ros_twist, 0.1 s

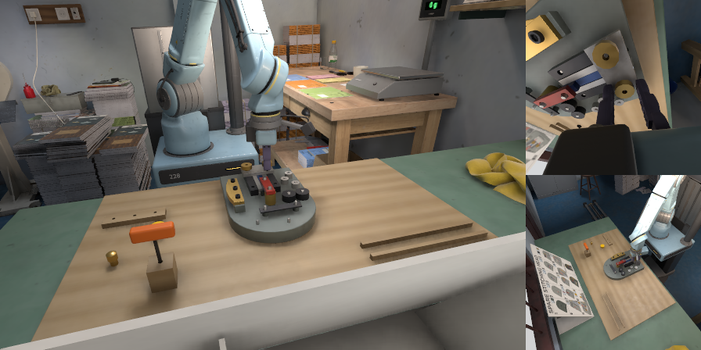R 424 184 75, 0 0 -100, -98 22 0, 29. Camera 1021 46 349, -88 19 -44, 23 97 -4

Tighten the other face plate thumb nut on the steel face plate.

twist: {linear: {x: -0.012, y: 0.030, z: 0.000}, angular: {x: -0.03, y: 0.07, z: 2.12}}
gripper: {position: 0.029}
